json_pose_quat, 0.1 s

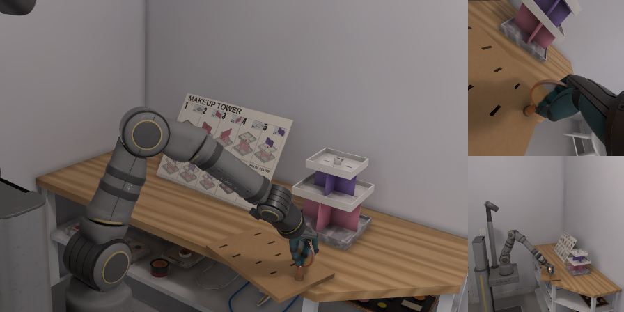R 460 -248 63, 4 -2 -100, 94 -35 5, 3, tips 12 29 104, 18 45 105, 4 45 105. Base. Camera -565 -709 736, 78 51 -36, 57 -82 6
{"arm": {"position": [0.460, -0.248, 0.063], "rotation": [0.019, 0.820, 0.571, 0.014], "gripper": 0.003, "thumb": [0.012, 0.029, 0.104], "index": [0.018, 0.045, 0.105], "middle": [0.004, 0.045, 0.105]}, "base": [0.000, 0.000, 0.000]}

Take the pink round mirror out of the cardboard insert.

{"arm": {"position": [0.461, -0.247, 0.064], "rotation": [0.015, 0.784, 0.621, 0.010], "gripper": 0.000, "thumb": [0.013, 0.043, 0.099], "index": [0.017, 0.037, 0.102], "middle": [0.004, 0.040, 0.103]}}
